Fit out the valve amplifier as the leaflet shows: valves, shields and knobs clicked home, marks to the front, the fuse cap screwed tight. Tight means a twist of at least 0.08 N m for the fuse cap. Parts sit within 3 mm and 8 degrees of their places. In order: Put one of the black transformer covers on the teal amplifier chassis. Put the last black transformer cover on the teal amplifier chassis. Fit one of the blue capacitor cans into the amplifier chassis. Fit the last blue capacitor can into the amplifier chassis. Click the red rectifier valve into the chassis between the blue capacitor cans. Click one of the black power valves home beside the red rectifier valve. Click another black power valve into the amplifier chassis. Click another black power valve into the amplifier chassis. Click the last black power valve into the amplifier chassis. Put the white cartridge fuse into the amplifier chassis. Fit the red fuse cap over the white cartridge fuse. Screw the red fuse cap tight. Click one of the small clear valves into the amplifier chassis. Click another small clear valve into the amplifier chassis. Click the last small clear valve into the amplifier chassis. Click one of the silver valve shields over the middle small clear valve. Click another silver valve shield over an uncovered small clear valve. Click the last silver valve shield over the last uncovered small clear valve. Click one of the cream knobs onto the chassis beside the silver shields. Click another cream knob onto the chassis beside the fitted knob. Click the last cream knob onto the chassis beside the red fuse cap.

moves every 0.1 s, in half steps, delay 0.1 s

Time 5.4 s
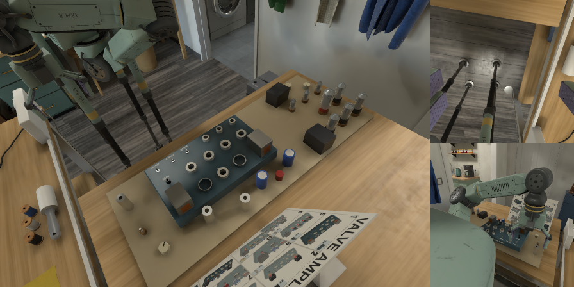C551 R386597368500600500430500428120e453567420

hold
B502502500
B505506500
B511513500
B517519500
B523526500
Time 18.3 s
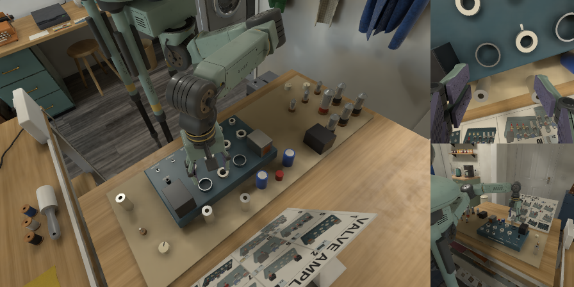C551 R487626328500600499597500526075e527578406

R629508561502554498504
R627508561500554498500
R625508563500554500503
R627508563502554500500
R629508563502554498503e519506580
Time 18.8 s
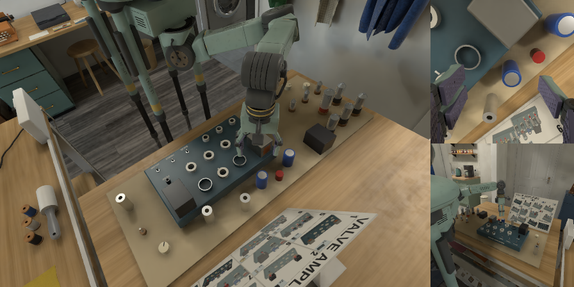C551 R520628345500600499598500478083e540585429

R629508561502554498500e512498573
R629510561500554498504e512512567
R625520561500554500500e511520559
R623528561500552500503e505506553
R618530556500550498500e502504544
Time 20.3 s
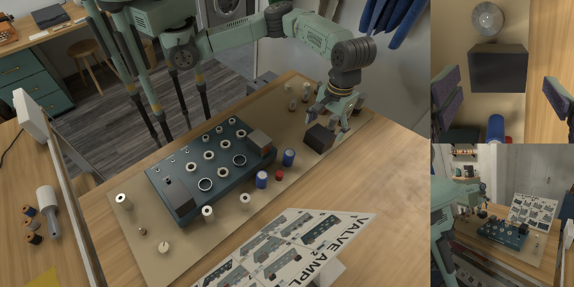C551 R571640369500600500557500418092e545593455

R497558508
R500548504
R498530500
R500512500
hold
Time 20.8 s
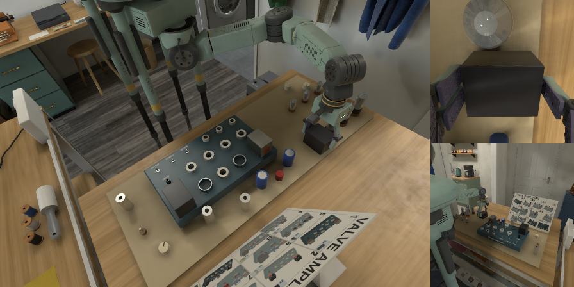C551 R570651370500600500556500417086e546598457

R500500500500500500479
hold
hold
hold
hold
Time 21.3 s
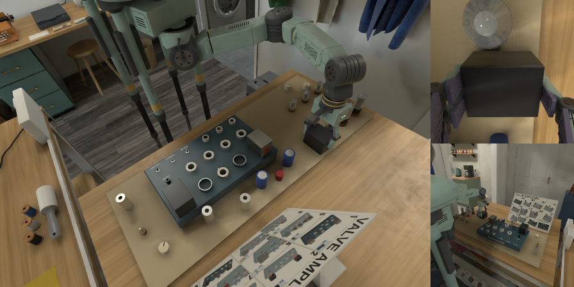C551 R570651371500600500556500417075e546599457

hold
hold
hold
R494468497
R482436496
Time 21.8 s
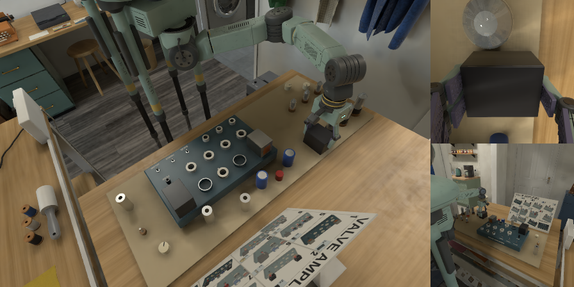C551 R570651371500600500556500417075e546599457

R447414489500498500500
R411416482
R388416476500498500500
R380418476
R376424475502496502500
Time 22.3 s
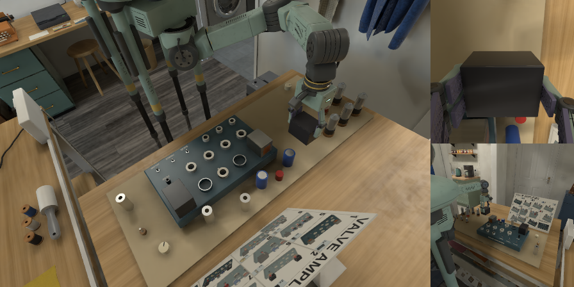C551 R552631367501600500557499418075e544588456

R376432475
R382446476500496502500
R395466479
R427498486500498502500
R459524490
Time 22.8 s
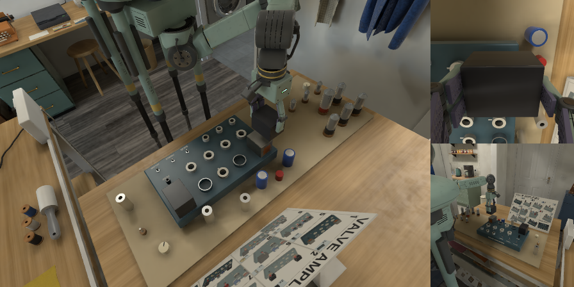C551 R523617361501600500559499420075e540577448

R486524497
hold
hold
hold
R500514500
R500528500
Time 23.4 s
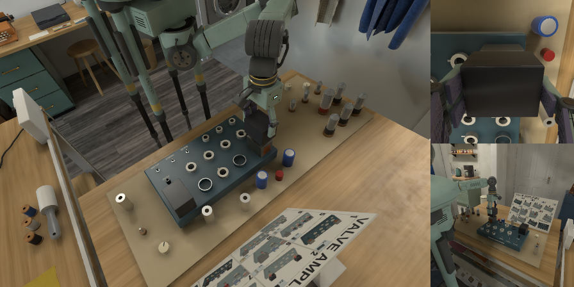C551 R520621360500600500560500420075e541578446

R500530500
R500524502
hold
R500504500
hold
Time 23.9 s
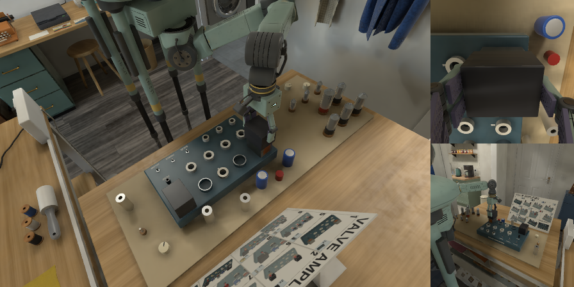C551 R520627360500600500560500420075e542581447

hold
R500518500
R500538500
R500548500
R500544500
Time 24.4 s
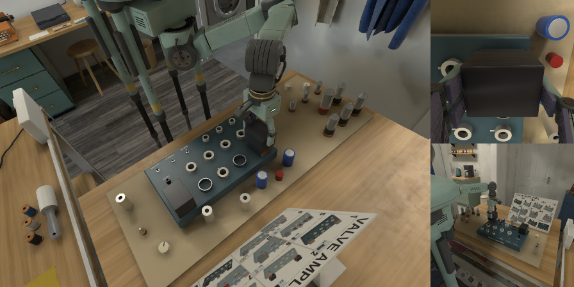C551 R520632360500600500560500420075e542582447

R500532502
R500522502
R500510500
hold
hold
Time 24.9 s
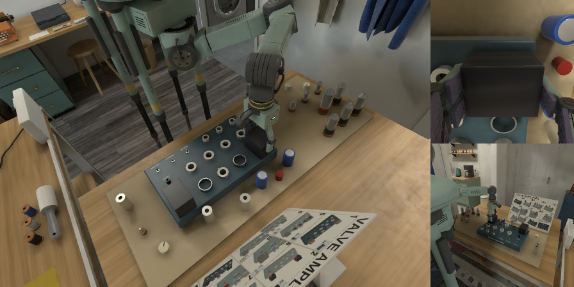C551 R520638360500600500560500420075e543586447

R500500500500500500511
hold
hold
hold
R500484500
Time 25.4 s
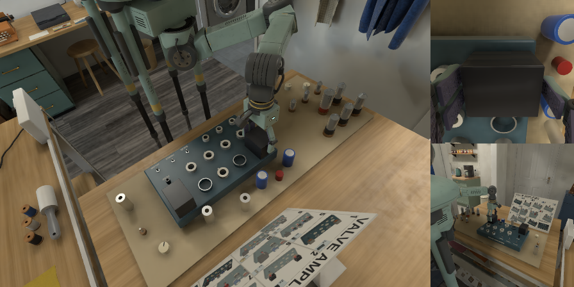C551 R520638360500600500560500420086e543586447

R500454500
R506434499500504500495
R516432495500514500500
R540452483500536500480
R571484472500564500500
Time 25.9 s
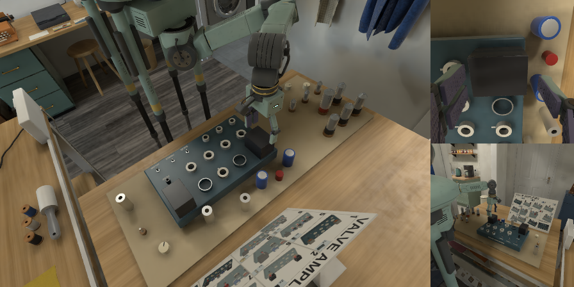C551 R522626360500600500554500416079e542581447

R587524467502578500478
R589556470500578500500
R568568476500562498493
R541566486500536498500
R515546493498514498500
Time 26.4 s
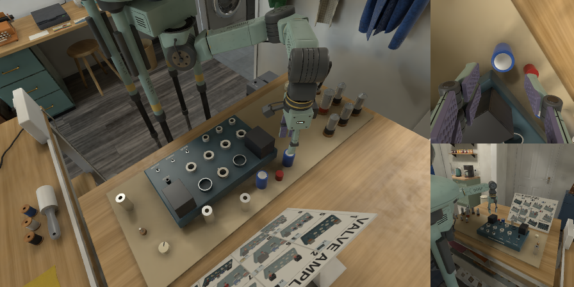C551 R541635353499600501498501400052e544591441

hold
R500506500
R500500500
hold
R502510502500500500496
R502526504
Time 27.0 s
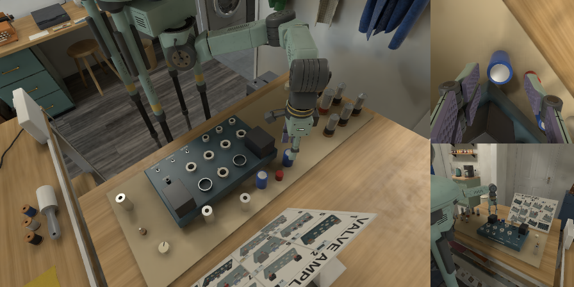C551 R542639352500600500495500400052e545594441

R502540504502500500494
R500546502
R500542500500500500500
R500536500
R500524500
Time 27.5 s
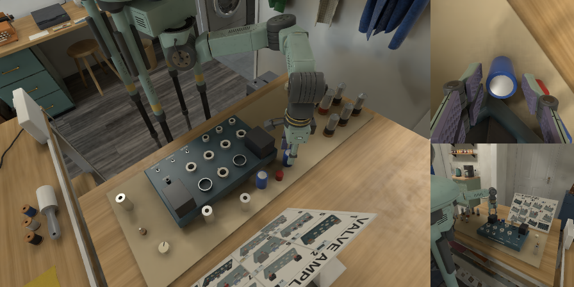C551 R542648353500600501495501400046e546598442

hold
hold
hold
R500500500500500500478
R500500500
hold
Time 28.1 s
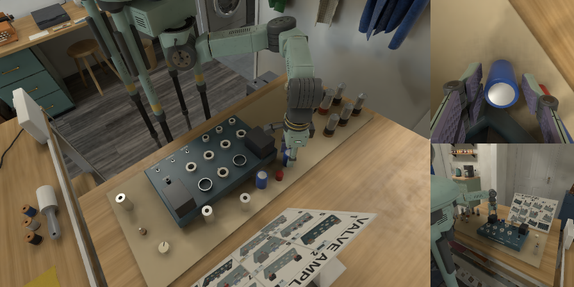C551 R542651353500600500495500400046e546600442

hold
hold
hold
hold
hold
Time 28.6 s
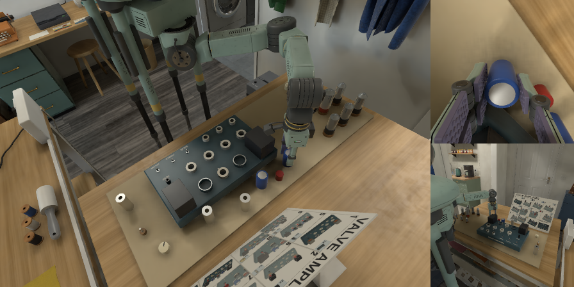C551 R542651353500600500495500400034e546600442

hold
hold
R500472500
R498444500
R492414499
R486402499e487436493
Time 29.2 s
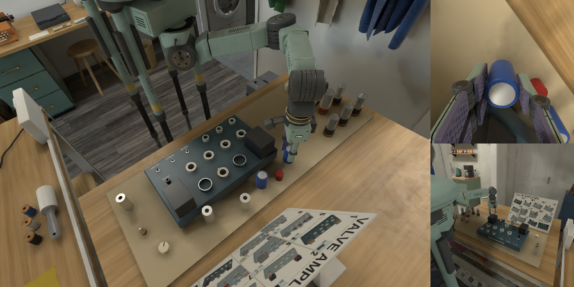C551 R542644353500600500495500400033e545597442

R476390496e479416492
R462394495e477424488
R435418490
R409452486
R387484484
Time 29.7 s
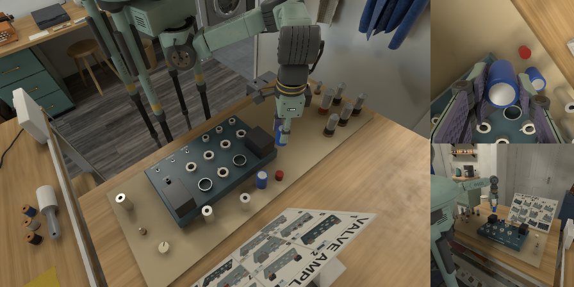C551 R531620351500600500495500400033e541581439

R381502484
R391524485e493508461
R413540488e499522464
R445550491
R474544496
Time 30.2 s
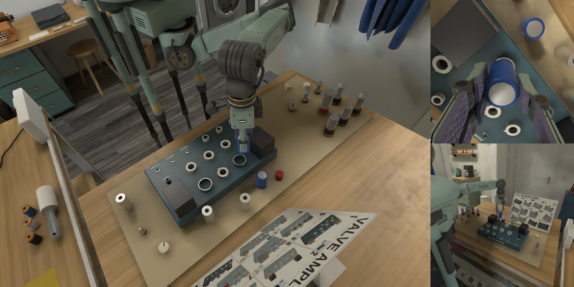C551 R505625348501600500495501400033e538580430

R492528499
hold
hold
hold
R502514500
R502526500
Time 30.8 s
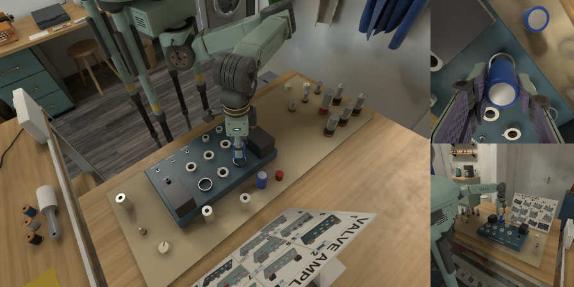C551 R503629347500600500495500400033e539582429

R500530500
R500524500
R500520500
R500518500
R500518500
